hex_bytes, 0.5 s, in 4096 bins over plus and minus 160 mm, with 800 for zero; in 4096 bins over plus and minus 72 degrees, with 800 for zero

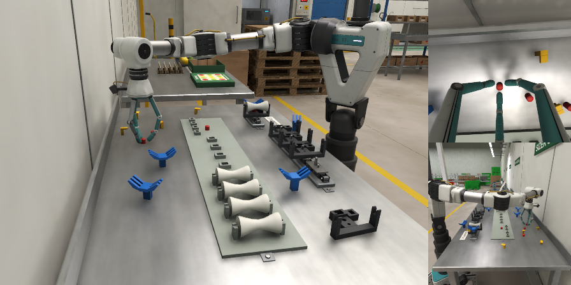R -235 419 1096, 0 100 0, 39 0 92, 27, tips 0 -20 199, 17 10 200, -17 10 199. Base. Camera 438, 1 37 93, 100 -2 0

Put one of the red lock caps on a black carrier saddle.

800800800800800800EF08008767F67997C48088547CE7FF800800800
